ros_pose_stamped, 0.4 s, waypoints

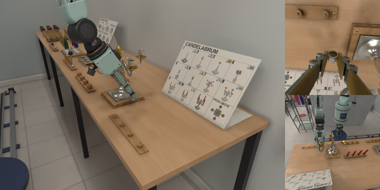R 788 -434 88, 52 -6 -85, 9 100 -1, 30. Base. Camera 420 -1202 507, 43 78 -45, 87 -49 -2
pose: {position: {x: 0.7881, y: -0.4343, z: 0.0877}, orientation: {x: 0.043, y: 0.961, z: -0.017, w: 0.271}}
gripper: {position: 0.0296}
base: {forward: 0.0000, left: 0.0000, turn_left: 0.000}

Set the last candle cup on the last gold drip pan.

pose: {position: {x: 0.6779, y: -0.3878, z: 0.1995}, orientation: {x: -0.049, y: 0.993, z: 0.000, w: 0.108}}
gripper: {position: 0.0000}
